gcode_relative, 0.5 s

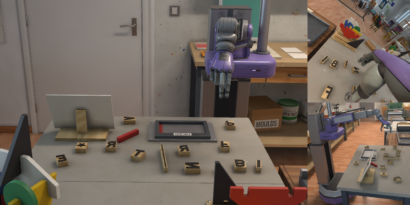R 753 -109 243, 0 0 -100, 98 -19 0, 87, tips 15 -3 122, 24 98 121, 6 99 123, -9 32 78, -19 32 71. Base. Camera 2071 -275 673, -94 -6 -34, -6 100 0

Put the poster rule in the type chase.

G91 G1 X34.0 Y-94.1 Z-79.6 A-0.2 B-0.7 C-31.2 S50.6
M100 (thumb) 0.1 14.2 0.1
M100 (index) 0.0 -14.6 1.0
M100 (middle) -0.1 -17.7 0.1
